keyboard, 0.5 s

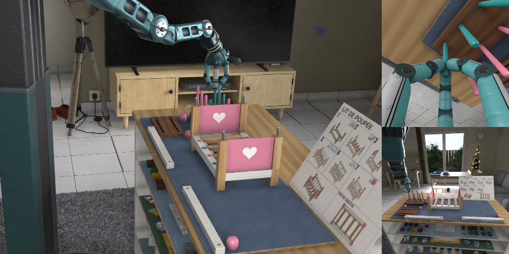R 123 658 2123, 0 100 0, -91 0 -42, 5, tips 0 -10 151, 10 6 151, -9 5 152. Base. Camera 795, 1 36 93, 100 -4 0

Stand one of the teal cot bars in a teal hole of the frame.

> r22 x5
